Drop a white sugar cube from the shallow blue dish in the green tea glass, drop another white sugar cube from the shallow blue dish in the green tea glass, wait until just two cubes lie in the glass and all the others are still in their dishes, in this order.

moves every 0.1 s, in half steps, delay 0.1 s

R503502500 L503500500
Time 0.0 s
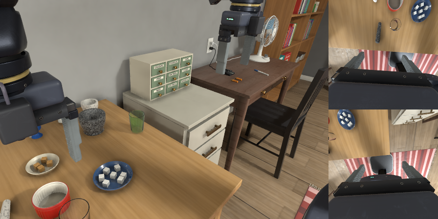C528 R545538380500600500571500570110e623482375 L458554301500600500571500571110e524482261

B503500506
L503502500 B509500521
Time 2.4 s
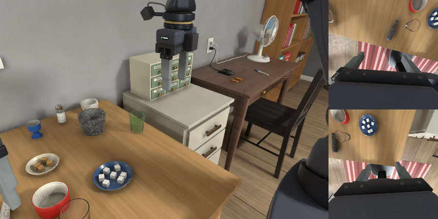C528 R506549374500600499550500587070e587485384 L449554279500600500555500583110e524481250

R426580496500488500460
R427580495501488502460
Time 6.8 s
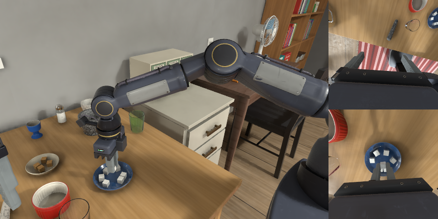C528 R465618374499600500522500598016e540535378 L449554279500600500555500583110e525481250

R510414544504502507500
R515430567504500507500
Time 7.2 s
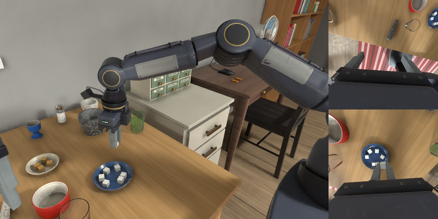C528 R466602385495600503522499598015e546524384 L449554279500600500555500583110e525481250

R520484597504500507500
R521494601504500507500
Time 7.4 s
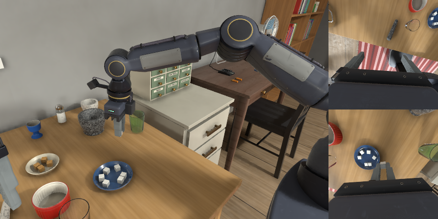C528 R468599395493600504522497597015e549522387 L449554279500600500555500583110e525481250

R521498598504500507500
R521500598506500506500
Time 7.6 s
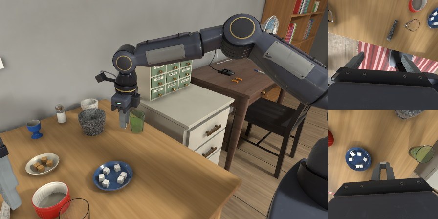C528 R470599406491599505522497597015e553521392 L449554279500600500555500583110e525481250

R520500597507500507500
R523500597506500506500
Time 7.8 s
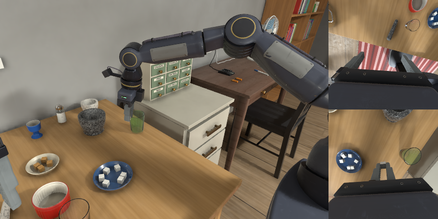C528 R472598417488599507522495597015e556522396 L449554279500600500555500583110e525481250

R523502597504500507500
R521508587504500507500
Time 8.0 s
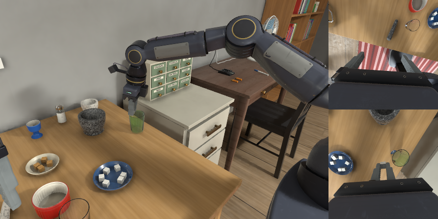C528 R474598428486599509522494597015e558522400 L449554279500600500555500583110e525481250

R517516570504502507500
R511522543
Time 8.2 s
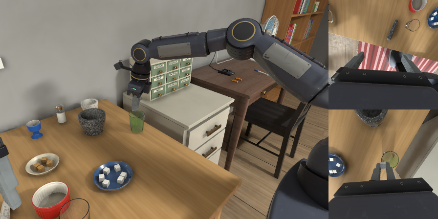C528 R476599437484598510523494597015e560524403 L449554279500600500555500583110e525481250

R507524517504500502500
R504516499
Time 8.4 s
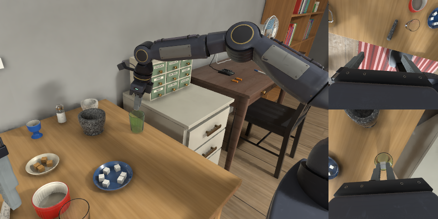C528 R476602441483598511523493597015e561527405 L449554279500600500555500583110e525481250

hold
R503500493
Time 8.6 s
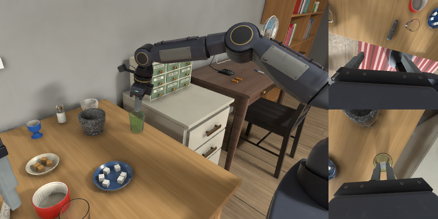C528 R476603442483598512523492597015e561527405 L449554279500600500555500583110e525481250

hold
R503504493
R503516493
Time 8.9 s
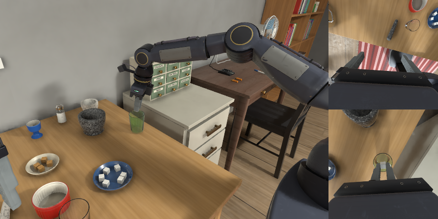C528 R476603442483598512523492597015e560527405 L449554279500600500555500583110e525481250

R502532496
R502538496e479564509
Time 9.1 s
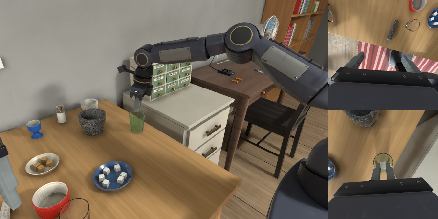C528 R476605442483598512523492597015e560528405 L449554279500600500555500583110e525481250

R502536496500500500514e483562507
R505526497500500500507e480550499
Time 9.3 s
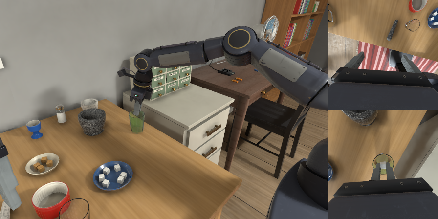C528 R476609442483598512523492597015e560531406 L449554279500600500555500583110e525481250

R504512495e482540495
hold
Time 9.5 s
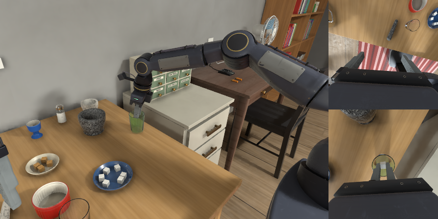C528 R476612442483598511523493597015e559533406 L449554279500600500555500583110e525481250

R504500492
hold
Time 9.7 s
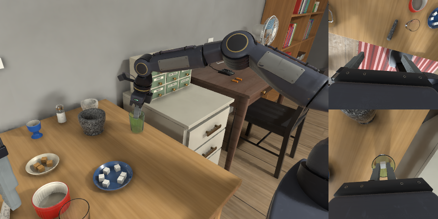C528 R476612442483598512523493597022e559533406 L449554279500600500555500583110e525481250

hold
hold
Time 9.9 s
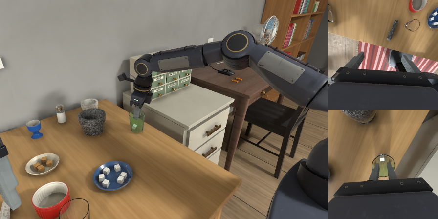C528 R476612442483598512523493597022e559533406 L449554279500600500555500583110e525481250

hold
R504476495
R503452491500502500500
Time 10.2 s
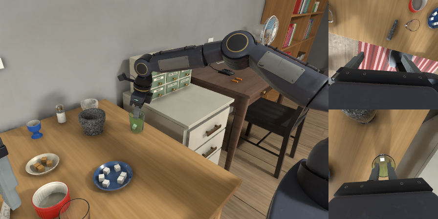C528 R476612442483598512523493597022e559533406 L449554279500600500555500583110e525481250

R501434476497510499500
R498436453496520498500
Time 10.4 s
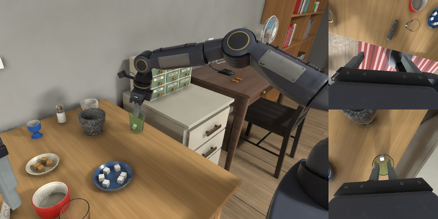C528 R476608442483598512523493597022e560531406 L449554279500600500555500583110e525481250

R495458427495524496500
R490484404494526494500
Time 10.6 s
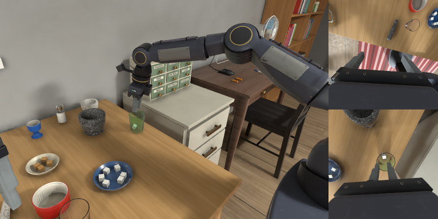C528 R475601438484598511530494595022e560527404 L449554279500600500555500583110e525481250

R487498393494528494500
R485502390494530494500
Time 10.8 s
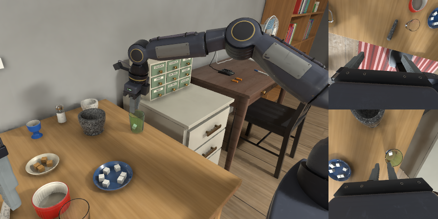C528 R474599429487599510538496592022e558523400 L450554279500600500555500583110e525481250

R488500391492530496500
R490502390492528496500
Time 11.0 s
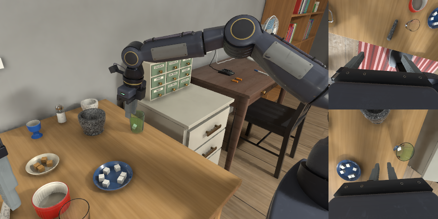C528 R472598418490599509548497588022e555522396 L449554279500600500555500583110e525481250

R488502391493528497500e463522465
R486508392494528494500e463532462
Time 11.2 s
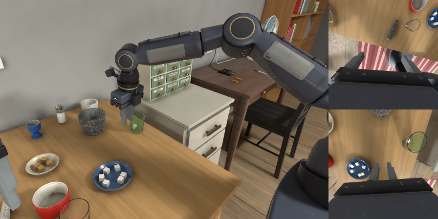C528 R471599407492599507557498582022e553520391 L449554279500600500555500583110e525481250

R489524400494528494500
R489544407494528494500
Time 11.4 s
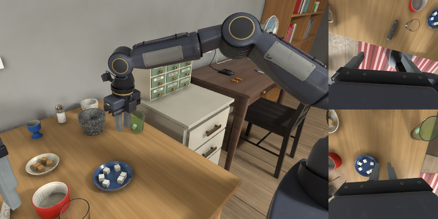C528 R469599396495600506565499576022e550521387 L449554279500600500555500583110e525481250

R494560432493526497500
R498566453493522497500
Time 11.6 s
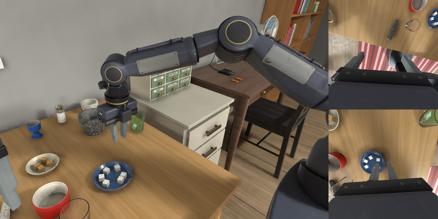C528 R467603387497600504572499569022e546523383 L449554279500600500555500583110e525481250

R503556479496516498500
R502540489499510498500
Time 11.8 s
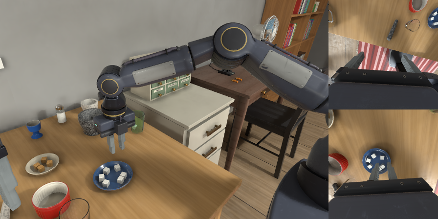C528 R467610382499600502578500563022e544526381 L449554279500600500555500583110e525481250

R502518496
R502506496500502500500
